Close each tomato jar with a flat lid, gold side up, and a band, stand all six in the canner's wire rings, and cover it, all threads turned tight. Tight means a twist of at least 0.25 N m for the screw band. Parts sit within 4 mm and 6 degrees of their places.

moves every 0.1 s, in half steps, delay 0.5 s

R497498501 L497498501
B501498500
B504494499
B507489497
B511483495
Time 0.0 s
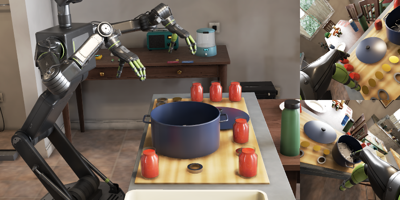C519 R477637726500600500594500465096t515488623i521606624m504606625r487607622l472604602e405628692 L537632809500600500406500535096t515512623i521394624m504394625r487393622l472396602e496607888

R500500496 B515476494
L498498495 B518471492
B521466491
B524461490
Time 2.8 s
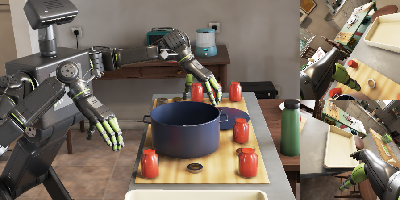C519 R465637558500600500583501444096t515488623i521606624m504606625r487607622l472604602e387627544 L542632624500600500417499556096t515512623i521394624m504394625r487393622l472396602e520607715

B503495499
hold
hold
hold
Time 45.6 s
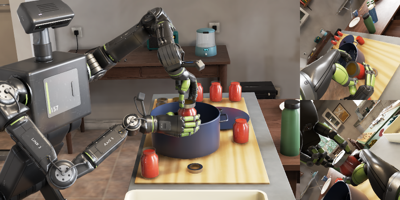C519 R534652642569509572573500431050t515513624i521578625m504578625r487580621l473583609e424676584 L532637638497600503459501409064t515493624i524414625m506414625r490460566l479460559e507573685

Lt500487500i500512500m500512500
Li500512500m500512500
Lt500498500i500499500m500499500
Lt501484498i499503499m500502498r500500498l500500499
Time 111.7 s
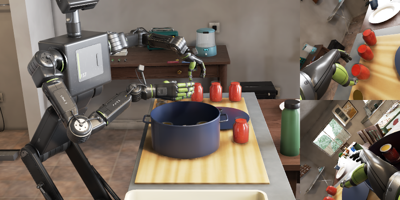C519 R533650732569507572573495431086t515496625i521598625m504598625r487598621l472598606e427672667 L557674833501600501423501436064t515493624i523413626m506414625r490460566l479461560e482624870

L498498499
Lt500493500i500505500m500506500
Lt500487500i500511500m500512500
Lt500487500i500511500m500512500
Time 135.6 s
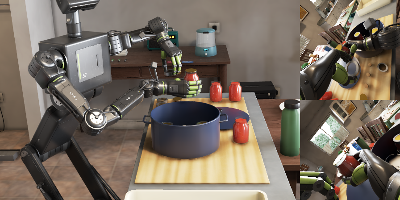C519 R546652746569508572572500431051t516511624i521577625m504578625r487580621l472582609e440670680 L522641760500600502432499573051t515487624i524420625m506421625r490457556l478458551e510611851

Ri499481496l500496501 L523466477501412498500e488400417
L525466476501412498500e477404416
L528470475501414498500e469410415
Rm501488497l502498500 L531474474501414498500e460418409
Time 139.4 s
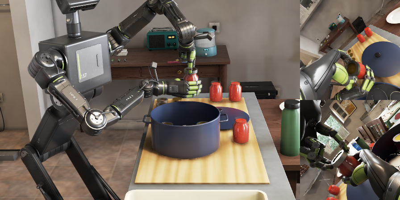C519 R545652746569508572572500431051t516511624i520577625m504578625r487580621l472582609e440670680 L543636742498600504487504401051t515487624i524420625m506421625r490457556l478458551e511566780

L496500498498604506500e536554604
R498496499 L496502498498604506500
L496502498498604506500
L494500498498604506500
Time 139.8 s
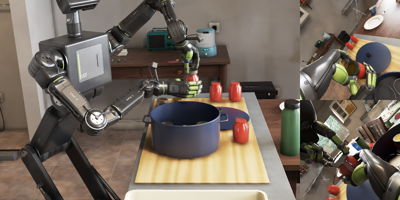C519 R546652746569508572572500431051t515511624i520577625m504578625r487580621l472582609e440670680 L543636742498600504440502420051t516487624i524420625m506421625r490457556l478458551e511564789

L494500498498604506500
L494500498499600506500t500476495m501511497e497556573
L496500500499596506500
L496500498498594506500
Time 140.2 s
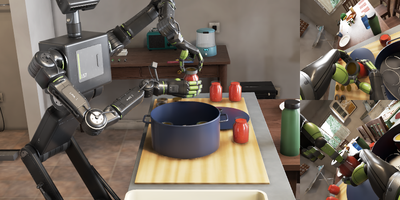C519 R546652746568509573573500431051t515511624i520577625m504578625r487580621l472582609e440669680 L544636742498600505401499484051t516486624i524420625m506421625r490457556l478458551e517572811

L496500498498592506500t501475495i498514498m500512497
L496500498499592506500e519558502
L496500500499596506500e527558483
L496500500498602506500
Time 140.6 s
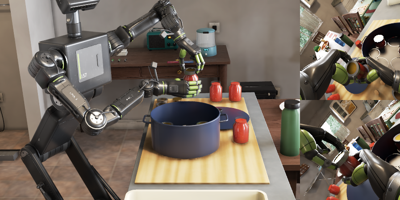C519 R545652746568508573573500431051t515511624i520576625m504578625r487580621l472582609e440670680 L543636742499600506418496557051t516486624i524420625m506421625r490457556l478458551e517584829

L496498500498604506500
Ri500482497l500497500 L494498499496586505500
L494498498497546503500t503474495
L494498499
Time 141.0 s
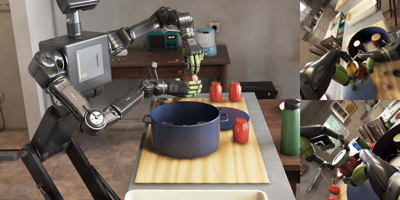C519 R545652746568508572573499431051t515511624i520576625m504578625r487580621l472582609e440670680 L543637742499600506473494596051t514486624i523420625m506421625r490457556l478458551e519595834

hold
hold
Lt502486498i499507499m500507498
Rt504537492l500496501 Lt500499500i500501500m500501500
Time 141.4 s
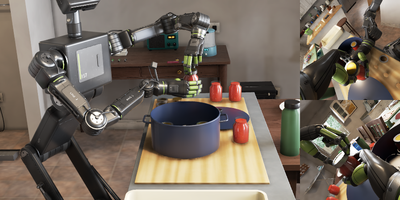C519 R546652746568508572573499431051t515511624i520576625m504577625r487580621l472582609e440670680 L544637742498600505542496591051t514486624i523420625m506421625r490457556l478458551e524601825

Lt500502500i500498500m500498500
Lt500503500i500496500m500496500
Lt501506500i500493500m500493500r500501502l500501501
Rl500498500 L496498500501500498500i500495500m500494500r500502504l500502503
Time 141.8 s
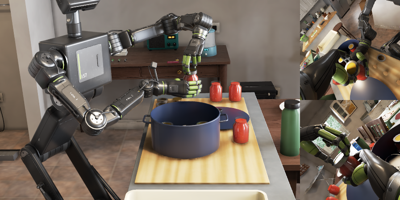C519 R545652746568509572573499431051t514511624i521576625m504577625r487580621l472582609e440670680 L543637742498600504547497588051t514486624i523420625m506421625r490457556l478458551e525601824

Lt501503500i500498500m500497500r500503505l501502506
Lt501500500r500501506l500500504
L498496499501480498500l500500503
Rt500537492l501498500 L498496499502440496500r500499503l500500502
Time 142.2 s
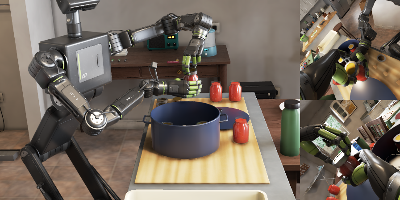C519 R546652746568508572573500431051t517511624i521577625m504577625r487580621l472581609e440670680 L543637742498600504547497588058t513490624i523417625m506418625r490457556l478458551e525601824

L497498501501410494500t500499500r500500502e475490554
L497496503501402494500r500500502
L496496500500404496500l501500501
L497498497500406496500r500501501
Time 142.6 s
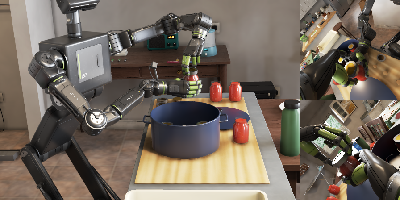C519 R546652746568508573573500431050t517511624i520577625m504577625r487580621l472581609e440669680 L543637742499600505546496589065t515494624i523414625m506413625r490459562l478460556e525601824

L497496497500404496500l500501501e493470495
L498496499501402494500l500501501
L497496501502400494500
L498496499502398496500
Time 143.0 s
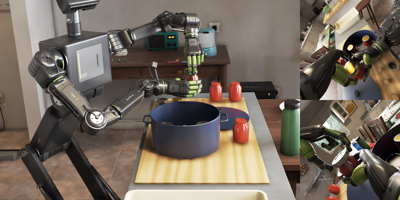C519 R546652746568508573573500432050t516511624i520577625m504577625r487580621l472581609e440669680 L544637742499600506493494600065t515493624i523414625m506413625r490459565l478460558e520599833

L498498499501396494500e512452420
L498498499502396494500
L497496501502394494500
L496498500502394494500e503466401
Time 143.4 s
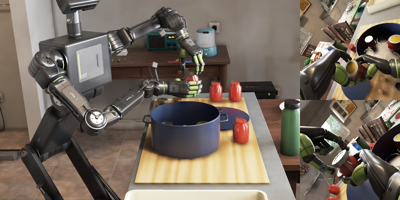C519 R546652746568508573573500431050t516511624i520577625m504577625r487580621l472581609e440670680 L543637742499600505423496564065t515493624i523414625m506413625r490460566l478461559e519593832

L496500500502394494500e488454401
L496498500502394496500e477452406
L496496500502394496500e480470413
L496496500502396494500e484484421
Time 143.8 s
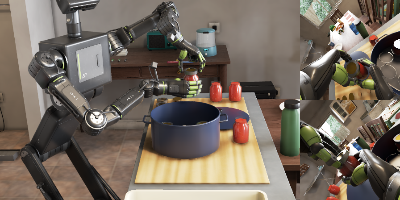C519 R546652746568508573573500431050t516511624i520577625m504577625r487580621l472581609e440669680 L544637742498600504400498493065t515493624i523414625m506413625r490460566l479461560e522584817

Rt499536493i500482497 L496498500502402494500
L496496500502436496500
L496498500501476498500
L496498500500496500500
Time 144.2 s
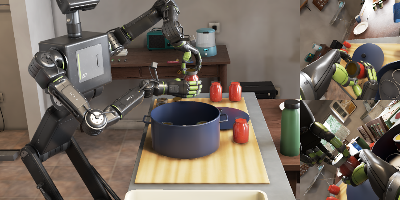C519 R546652746568508573573500431050t516511624i520577625m504577625r487580621l472581609e440670680 L543637742498600504434502424065t515493624i523414625m506413625r490460566l479461560e520575797

Rt501537492l501497500
hold
Lt500494500i500505500m500505500
Lt500487500i500512500m500512500
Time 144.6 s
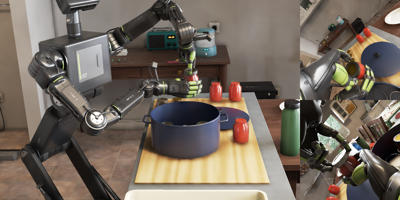C519 R546652746568508573573500431051t515511624i521577625m504577625r487580621l472582609e440669680 L543637742498600504487504401065t515493624i523414625m506413625r490460566l479461560e518574784

Lt500487500i500512500m500512500
Lt500498500i500499500m500499500
Lt501485498i499504499m500502498r500499498l500500498
Lt502471495i499511499m500509497r500500497l501500497
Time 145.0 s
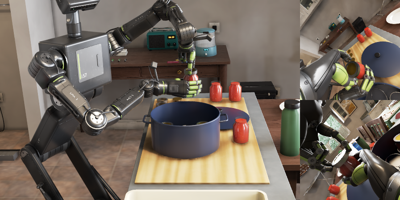C519 R546652746568508573573500432051t515511624i521576625m504577625r487580621l472582609e440669680 L543637742498600504487504401065t515493624i523414625m506413625r490460566l479461560e518574784

L497496501500504500500t503464491i499517497m500515496r500500497
L497498501499538502500r500500497l501499497e496488514
L497498501498576504500t503464490i498521496m500518495r500500497
L497496501498596504500r500500497l500500498
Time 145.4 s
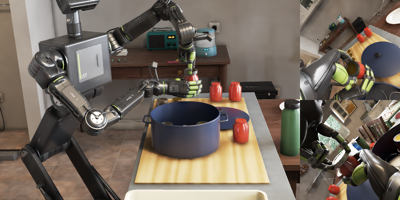C519 R546652746568509573573500431051t515511624i521576625m504577625r487580621l472582609e440669680 L543637742498600504487504401054t515489624i524419626m506420626r490460566l479461560e518574784

L497498501498600504500m500517496r500500497l500500498e500494567
L497498501498598504500l500500498
L498498499499598506500r500499497l500499498
L496498498499600506500e503520590
